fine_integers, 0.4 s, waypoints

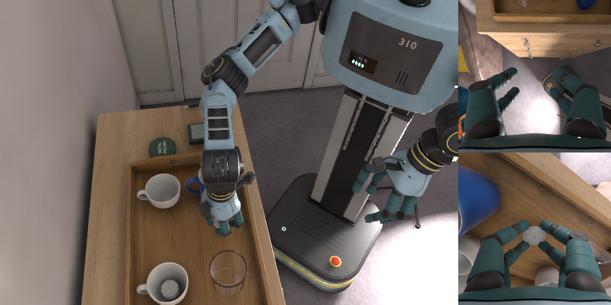R 551 -132 72, 0 0 -100, 26 97 0, 14, tips 19 -15 130, 19 16 130, -19 14 130, -19 -16 130. L 400 130 220, 27 -27 -93, -70 -71 0, 51, tips 19 34 131, 19 -34 131, -19 -34 131, -19 34 131. Camera 883 133 873, -50 -37 -78, -59 80 0
55084,-13212,7200,4146,31102,-3,1439,1909,-1476,12984,1857,1583,12974,-1857,1358,12983,-1857,-1616,13018,40016,13025,21952,27248,-11232,5383,5112,1857,3352,13110,1857,-3380,13115,-1857,-3388,13102,-1857,3410,13091

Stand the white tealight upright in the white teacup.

55527,-21073,11867,4137,31150,-21,14,1877,-1153,12865,1857,620,12663,-1857,658,12683,-1857,-416,12618,40008,13018,21960,27263,-11240,5378,5149,1857,3363,13093,1857,-3361,13107,-1857,-3420,13098,-1857,3406,13093
